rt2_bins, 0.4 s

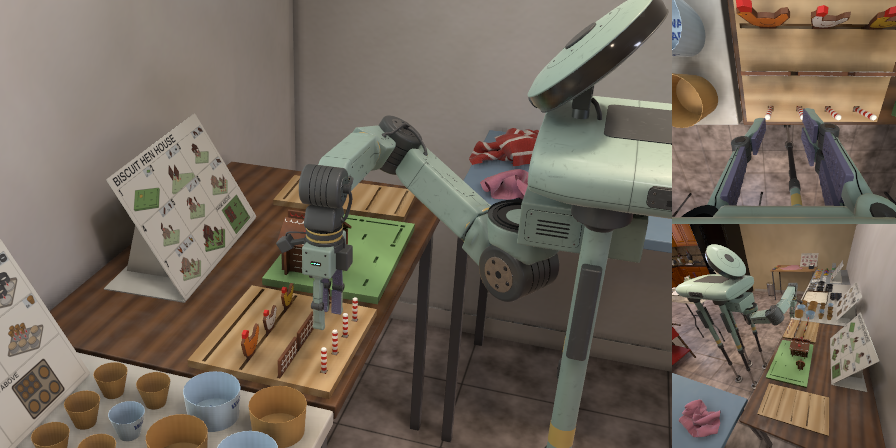R 538 198 126, 0 -1 -100, 0 -100 1, 46. Base. Camera 116 1370 926, 29 -85 -45, -95 -33 1

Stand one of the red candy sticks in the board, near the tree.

0 123 146 106 128 128 127 157 128 128 128
